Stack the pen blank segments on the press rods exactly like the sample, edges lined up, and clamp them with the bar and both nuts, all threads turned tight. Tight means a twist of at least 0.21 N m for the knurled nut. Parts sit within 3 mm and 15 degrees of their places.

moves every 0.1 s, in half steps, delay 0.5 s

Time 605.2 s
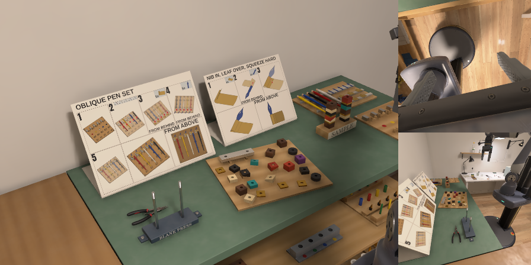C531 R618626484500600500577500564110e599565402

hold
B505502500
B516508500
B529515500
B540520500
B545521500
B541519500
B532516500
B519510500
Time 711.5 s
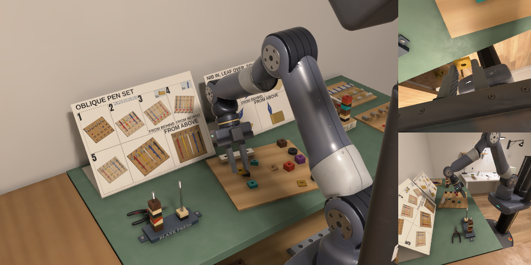C531 R518687504521585452592499539025e544588475

R414486460498490500500
R419502463498490502500
R443520473500494502500
R475528486
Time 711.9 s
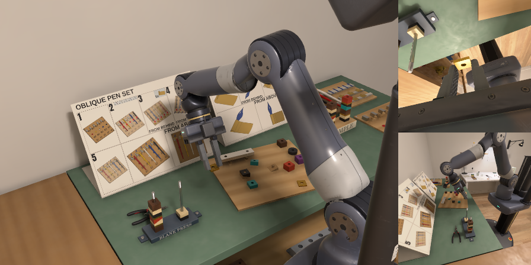C531 R496677495525585454588499547025e534587467

R495520497
hold
hold
R502498500500498500500
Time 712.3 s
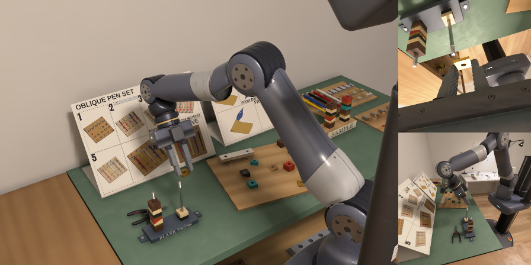C531 R479677487529585455585499553025e524593465

hold
R502498500500500500500
hold
hold
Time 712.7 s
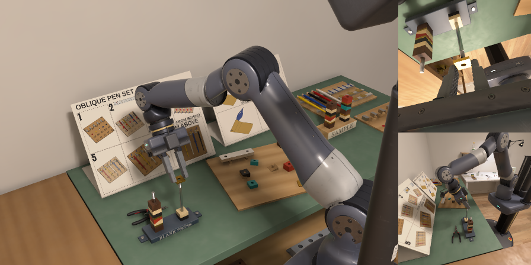C531 R478680487528585455585500553025e523594465

R504498499
R506496501
hold
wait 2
R502502498
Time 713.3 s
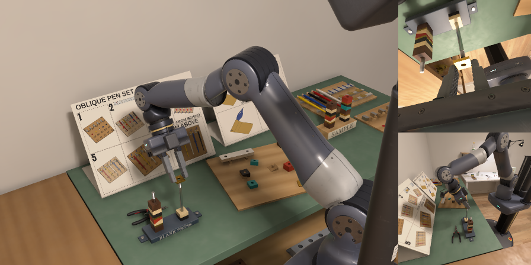C531 R478680487528585455585500553025e522594465

R502506498
R502510500
R502514500
R504524499
R504538499
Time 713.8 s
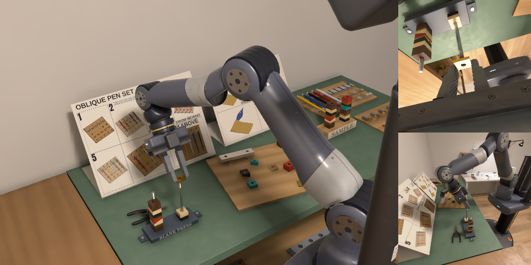C531 R478679487528585455585500553025e523594465

R502558500
R502574500
R502578500
R502570500
